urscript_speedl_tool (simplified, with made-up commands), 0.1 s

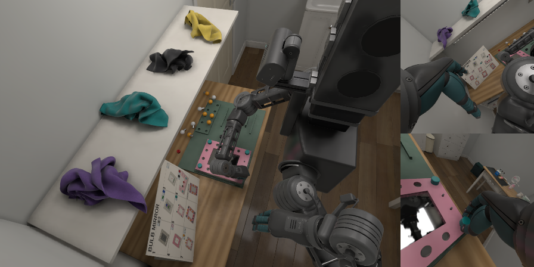R 81 1178 470, -1 100 0, 99 1 15, 17, tips 16 29 124, 24 61 125, 6 62 126, -11 43 56. L 140 675 120, 0 100 0, 93 0 -36, 96, tips 15 12 123, 21 -106 124, 4 -106 125, -13 -107 122. Base. Camera 1250, -9 84 54, 99 11 0

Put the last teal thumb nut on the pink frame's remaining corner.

right: speedl(in_tool([0.003, -0.003, 0.023, 0.00, 0.00, 0.00]), a=5)
right: rq_move(248)
right: set_thumb([0.000, 0.000, 0.000])
right: set_index([0.000, 0.000, 0.000])
right: set_middle([0.000, 0.000, 0.000])
right: set_ring([0.000, 0.000, 0.000])
left: speedl(in_tool([0.000, 0.000, 0.000, 0.00, 0.00, 0.00]), a=5)
left: rq_move(0)
left: set_thumb([0.000, 0.000, 0.000])
left: set_index([0.000, 0.000, 0.000])
left: set_middle([0.000, 0.000, 0.000])
left: set_ring([0.000, 0.000, 0.000])
set_base([0.000, 0.000, 0.00])
